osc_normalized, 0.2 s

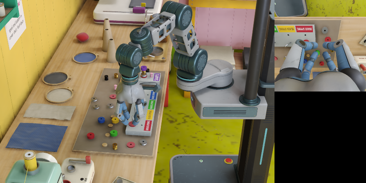R 433 423 109, -1 0 -100, 78 63 -1, 29, tips 0 -24 158, 24 0 158, 0 24 158, -23 0 158. Base. Camera 366 1797 1096, 3 -84 -54, -100 -2 -1

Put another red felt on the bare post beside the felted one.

[0.006, 0.157, -0.026, 0.000, 0.000, 0.000, 0.64, 0.000, 0.000, 0.000, 0.000, 0.000, 0.000, 0.000, 0.000, 0.000, 0.000, 0.000, 0.000, 0.000, 0.000, 0.000]
